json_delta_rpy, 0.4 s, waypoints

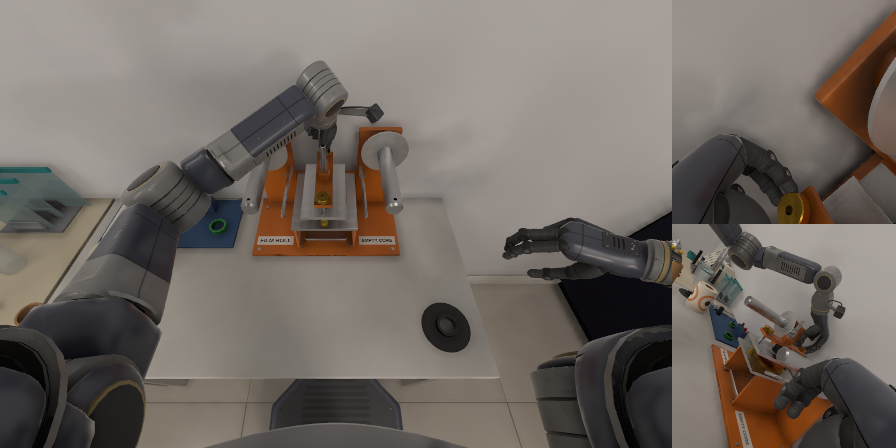R 313 -339 262, 24 41 -88, 44 76 47, 49, tips 15 15 125, 24 79 126, 6 79 125, -10 40 66, -21 39 59. L 643 29 251, 1 14 -99, -100 6 0, 24, tips 15 -28 124, 24 -67 126, 6 -66 125, -10 -40 65, -21 -39 59. Base. Head 0 54. Camera 106 -2 671, 58 0 -81, 0 -100 0

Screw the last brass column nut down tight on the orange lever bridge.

{"right": {"position": {"x": 0.1, "y": 0.6, "z": 0.2}, "thumb": {"thumb_x": 0.0, "thumb_y": -0.6, "thumb_z": 0.0}, "index": {"index_x": 0.5, "index_y": -0.5, "index_z": 0.0}, "middle": {"middle_x": 0.0, "middle_y": 0.4, "middle_z": 0.7}, "ring": {"ring_x": -0.1, "ring_y": 0.1, "ring_z": 0.2}, "little": {"little_x": 0.3, "little_y": 0.0, "little_z": 0.0}}, "left": {"position": {"x": 0.4, "y": 0.1, "z": -0.2}, "rotation": {"roll": 0.0, "pitch": 0.1, "yaw": -25.8}, "grip": 0.06, "thumb": {"thumb_x": 3.0, "thumb_y": -30.8, "thumb_z": -11.9}, "index": {"index_x": -2.2, "index_y": 18.6, "index_z": -6.6}, "middle": {"middle_x": -0.2, "middle_y": 13.5, "middle_z": -5.4}, "ring": {"ring_x": 0.0, "ring_y": 0.0, "ring_z": -4.2}, "little": {"little_x": 1.1, "little_y": -1.0, "little_z": -4.5}}}
